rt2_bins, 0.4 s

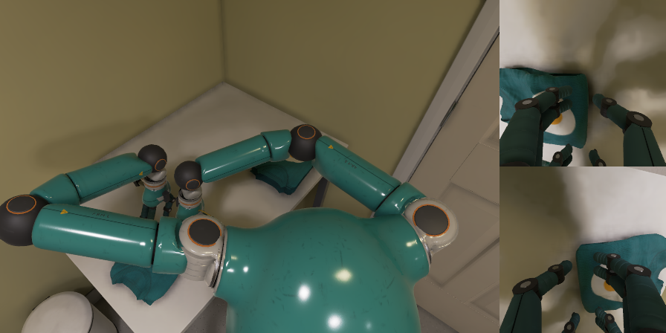R 251 286 831, -14 10 -99, -78 60 17, 31, tips 0 -24 145, 12 24 147, -12 23 147. L 321 382 828, -12 11 -99, 78 -60 -16, 29, tips 0 23 145, 12 -23 147, -12 -23 147. Base. Camera -215 167 1646, 66 -7 -75, -10 -100 1

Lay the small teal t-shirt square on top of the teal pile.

0 128 128 111 128 128 128 195 128 126 129 128 129 129 128 129 129 128 129 111 129 129 128 193 128 130 128 128 128 128 128 126 128 128 128 128
